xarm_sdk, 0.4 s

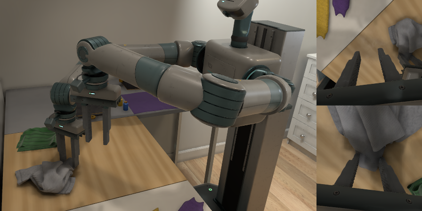R 711 -10 779, 0 0 -100, 65 -76 1, 46. L 645 166 961, 0 -1 -100, 83 -56 0, 42. Base. Camera 804 915 1423, -38 -82 -42, -92 40 6
right.set_servo_cartesian([711.0, -9.5, 779.3, 179.7, 0.0, 40.5])
right.set_gripper_position(306)
left.set_servo_cartesian([644.9, 166.3, 961.0, 179.9, 0.3, 55.6])
left.set_gripper_position(279)
base.move(0.0, 0.0, 0.0)

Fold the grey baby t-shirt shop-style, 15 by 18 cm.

right.set_servo_cartesian([711.0, -9.8, 772.1, 179.7, 0.0, 40.5])
left.set_servo_cartesian([645.0, 166.3, 961.0, 180.0, 0.3, 55.6])
